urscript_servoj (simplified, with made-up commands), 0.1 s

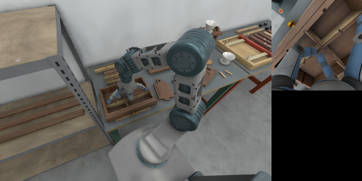R joints 81 -104 10 122 1 48 30, 382 -40 923, 1 -1 -100, 99 -13 1, 5, tips 0 -12 156, 121 0 140, 0 13 157, -119 0 141. Torso joints 585. Base. Head -30 54. Camera 4 126 1548, 51 -29 -81, -50 -86 0
servoj([1.4102, -1.8233, 0.1784, 2.1233, 0.0188, 0.8369, 0.5298])
rq_move(246)
set_thumb([0.000, -0.012, 0.156])
set_index([0.121, 0.000, 0.140])
set_middle([0.000, 0.013, 0.157])
set_ring([-0.119, 0.000, 0.141])
set_torso([0.585])
set_base([0.000, 0.000, 0.0000])
set_head([-0.5262, 0.9438])

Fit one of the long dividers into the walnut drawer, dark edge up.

servoj([1.3903, -1.8030, 0.1301, 2.0830, 0.0225, 0.9273, 0.5254])
rq_move(245)
set_thumb([0.000, -0.013, 0.156])
set_index([0.122, 0.000, 0.140])
set_middle([0.000, 0.014, 0.157])
set_ring([-0.121, 0.000, 0.140])
set_base([0.000, 0.000, -0.0002])
